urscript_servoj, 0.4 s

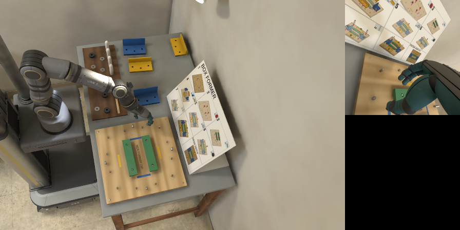R joints 17 -3 3 125 -33 29 49, 438 -130 113, -2 -1 -100, 78 -63 -1, 45, tips 12 10 105, 20 68 105, 6 68 105. Torso joints 432. Base. Camera 285 -765 1375, 20 44 -88, 96 -26 9
servoj([0.2944, -0.0599, 0.0514, 2.1838, -0.5766, 0.5050, 0.8618])
rq_move(113)
set_thumb([0.012, 0.010, 0.105])
set_index([0.020, 0.068, 0.105])
set_middle([0.006, 0.068, 0.105])
set_torso([0.432])
set_base([0.000, 0.000, 0.0000])

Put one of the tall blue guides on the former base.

servoj([0.0759, 0.1855, 0.2708, 1.8899, -0.8075, 1.0718, 1.7446])
rq_move(112)
set_thumb([0.013, 0.010, 0.105])
